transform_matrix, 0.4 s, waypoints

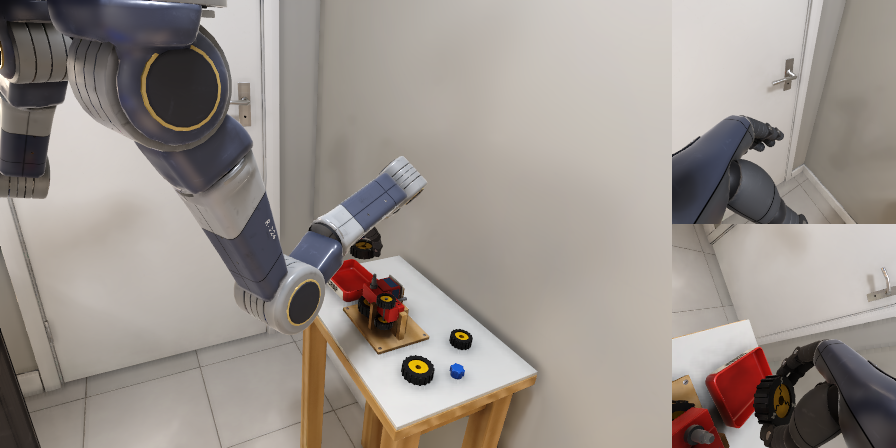R 561 -40 142, 41 6 -91, -14 99 0, 52, tips 16 12 125, 24 80 125, 7 79 125, -10 42 56, -22 42 51. L 307 420 435, 55 -35 -76, -58 -81 -5, 96, tips 15 12 123, 21 -106 124, 4 -106 125, -13 -107 122, -28 -104 102. Base. Camera -68 -589 579, 64 64 -42, 73 -69 5
right matrix: -0.899 -0.138 0.415 0.561 -0.125 0.990 0.059 -0.040 -0.419 0.001 -0.908 0.142; gripper: 0.052; thumb: 0.016 0.012 0.125; index: 0.024 0.080 0.125; middle: 0.007 0.079 0.125; ring: -0.010 0.042 0.056; little: -0.022 0.042 0.051
left matrix: 0.598 -0.582 0.550 0.307 -0.468 -0.811 -0.350 0.420 0.650 -0.048 -0.758 0.435; gripper: 0.096; thumb: 0.015 0.012 0.123; index: 0.021 -0.106 0.124; middle: 0.004 -0.106 0.125; ring: -0.013 -0.107 0.122; little: -0.028 -0.104 0.102
base: 0.000 0.000 0.000

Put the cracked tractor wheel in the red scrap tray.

right matrix: -0.905 -0.069 0.420 0.588 -0.061 0.998 0.031 0.014 -0.422 0.003 -0.907 0.099; gripper: 0.037; thumb: 0.017 0.034 0.121; index: 0.023 0.069 0.124; middle: 0.006 0.068 0.123; ring: -0.011 0.043 0.056
left matrix: 0.598 -0.583 0.550 0.307 -0.469 -0.811 -0.350 0.420 0.650 -0.048 -0.759 0.435
